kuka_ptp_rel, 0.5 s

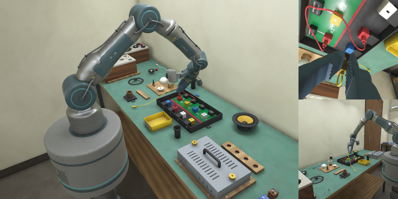R joints 24 48 90 33 60 -130, 589 -118 132, 0 52 -85, -99 9 6, 9. Torso joints 253. Base. Camera -368 -791 784, 62 60 -51, 65 -75 -10

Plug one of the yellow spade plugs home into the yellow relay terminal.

PTP_REL {A1 1.62, A2 9.05, A3 -10.33, A4 -0.42, A5 1.01, A6 0.68}
GRIP(0.2)
